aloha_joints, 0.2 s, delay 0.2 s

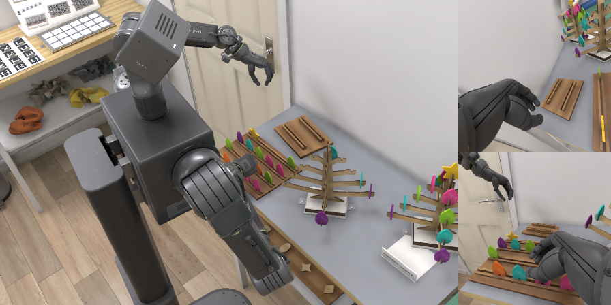R joints 14 15 -79 117 -24 -61 103, 300 157 85, 6 70 -71, 100 0 9, 14, tips 11 28 104, 17 54 105, 3 55 105, -10 61 102, -23 63 92. L joints 103 74 -125 91 -47 35 136, 517 358 182, -2 -21 -98, -82 57 -11, 14, tips 10 -28 104, 18 -55 105, 3 -54 105, -10 -61 102, -23 -63 92. Torso joints 844. Base. Camera -123 -820 1139, 27 68 -69, 87 -48 -13
[1.796, 1.295, -2.174, 1.585, -0.818, 0.612, 2.381, 0.17, 0.010, -0.028, 0.104, 0.018, -0.055, 0.105, 0.003, -0.054, 0.105, -0.010, -0.061, 0.102, -0.023, -0.063, 0.092, 0.247, 0.263, -1.383, 2.037, -0.428, -1.064, 1.802, 0.18, 0.011, 0.028, 0.104, 0.017, 0.054, 0.105, 0.003, 0.055, 0.105, -0.010, 0.061, 0.102, -0.023, 0.063, 0.092, 0.844, 0.000, 0.000, 0.000]

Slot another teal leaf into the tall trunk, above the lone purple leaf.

[1.796, 1.295, -2.174, 1.586, -0.819, 0.611, 2.382, 0.17, 0.010, -0.028, 0.104, 0.018, -0.055, 0.105, 0.003, -0.054, 0.105, -0.010, -0.062, 0.102, -0.023, -0.064, 0.092, 0.218, 0.185, -1.386, 1.847, -0.496, -0.955, 1.858, 0.18, 0.011, 0.028, 0.104, 0.017, 0.054, 0.105, 0.003, 0.055, 0.105, -0.010, 0.061, 0.102, -0.023, 0.063, 0.092, 0.844, 0.000, 0.000, 0.000]
